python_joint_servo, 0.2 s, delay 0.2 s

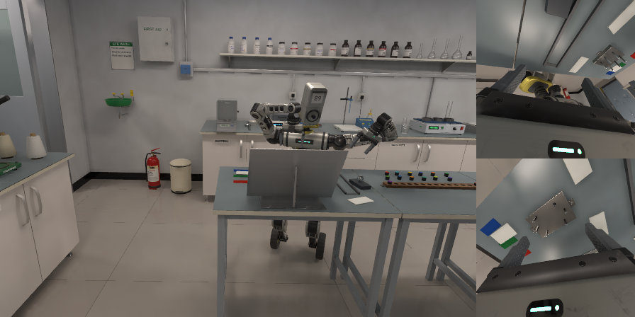R joints 134 16 -103 82 -49 97 -116, 402 -38 203, 0 0 -100, 0 100 0, 110. L joints 31 107 -1 109 146 -104 63, 260 333 186, -7 -50 -87, 56 -74 38, 110. Torso joints 228. Base. Camera 2043 230 605, -90 -32 -29, -35 94 3
right.servo_j([2.340, 0.280, -1.789, 1.428, -0.847, 1.697, -2.030])
right.gripper.move(0.110)
left.servo_j([0.545, 1.862, -0.019, 1.906, 2.549, -1.822, 1.095])
left.gripper.move(0.110)
torso.move(0.228)
base.move(0.000, 0.000, 0.000)

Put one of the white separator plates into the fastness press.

right.servo_j([2.340, 0.280, -1.790, 1.427, -0.847, 1.697, -2.030])
left.servo_j([0.878, 1.637, -0.358, 1.937, 2.550, -1.855, 1.254])
